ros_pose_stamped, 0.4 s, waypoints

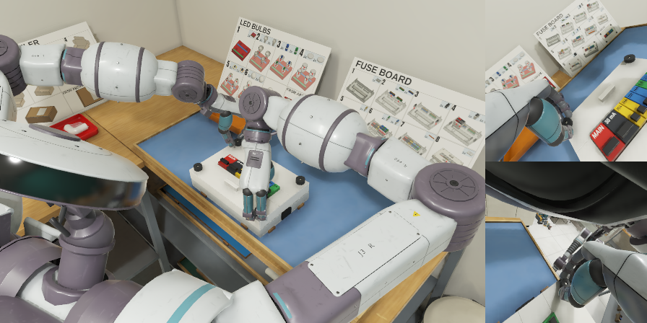R 557 -89 94, 0 1 -100, -98 -18 0, 15, tips 22 41 153, 34 76 154, 8 75 154. L 779 91 96, 1 2 -100, -82 57 0, 16, tips 22 -40 153, 34 -76 154, 9 -76 154. Camera -44 -398 824, 66 38 -65, 46 -89 -6
right_pose: {position: {x: 0.5568, y: -0.0886, z: 0.0944}, orientation: {x: -0.767, y: 0.642, z: 0.003, w: 0.002}}
right_gripper: {position: 0.0149}
right_thumb: {thumb_x: 0.0217, thumb_y: 0.0406, thumb_z: 0.1526}
right_index: {index_x: 0.0335, index_y: 0.0764, index_z: 0.1542}
right_middle: {middle_x: 0.0084, middle_y: 0.0753, middle_z: 0.1537}
left_pose: {position: {x: 0.7790, y: 0.0910, z: 0.0959}, orientation: {x: -0.464, y: 0.886, z: 0.006, w: 0.007}}
left_gripper: {position: 0.0156}
left_thumb: {thumb_x: 0.0216, thumb_y: -0.0399, thumb_z: 0.1529}
left_index: {index_x: 0.0336, index_y: -0.0762, index_z: 0.1539}
left_middle: {middle_x: 0.0086, middle_y: -0.0756, middle_z: 0.1538}

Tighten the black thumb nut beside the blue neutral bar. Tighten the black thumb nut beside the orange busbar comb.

right_pose: {position: {x: 0.5568, y: -0.0900, z: 0.0954}, orientation: {x: -0.518, y: 0.856, z: 0.002, w: 0.002}}
right_gripper: {position: 0.0005}
right_thumb: {thumb_x: 0.0217, thumb_y: 0.0537, thumb_z: 0.1486}
right_index: {index_x: 0.0319, index_y: 0.0682, index_z: 0.1516}
right_middle: {middle_x: 0.0082, middle_y: 0.0692, middle_z: 0.1516}
left_pose: {position: {x: 0.7793, y: 0.0907, z: 0.0962}, orientation: {x: -0.263, y: 0.965, z: 0.006, w: 0.010}}
left_gripper: {position: 0.0009}
left_thumb: {thumb_x: 0.0225, thumb_y: -0.0530, thumb_z: 0.1492}
left_index: {index_x: 0.0326, index_y: -0.0700, index_z: 0.1518}
left_middle: {middle_x: 0.0083, middle_y: -0.0711, middle_z: 0.1519}
